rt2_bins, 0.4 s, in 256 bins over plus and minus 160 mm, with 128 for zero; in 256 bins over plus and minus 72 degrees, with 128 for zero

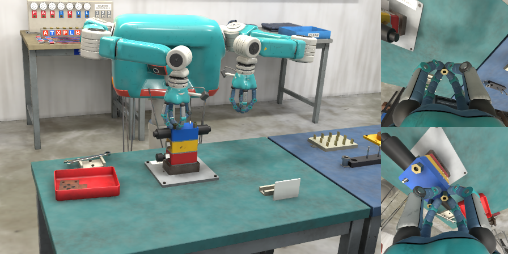R 509 -38 180, 0 -1 -100, 33 -95 1, 22, tips 0 -18 123, 17 0 123, 0 17 123, -17 0 123. L 440 201 206, -1 2 -100, -99 15 2, 8, tips 0 11 122, 11 0 123, 0 -10 123, -11 0 122. Base. Camera 1977 -307 707, -92 20 -34, 19 98 5

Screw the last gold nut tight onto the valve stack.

0 128 128 127 129 129 219 211 128 128 128 128 128 128 128 128 128 128 128 128 128 128 128 128 128 128 255 128 128 128 128 128 128 128 128 128 128 128 128 128 128 128
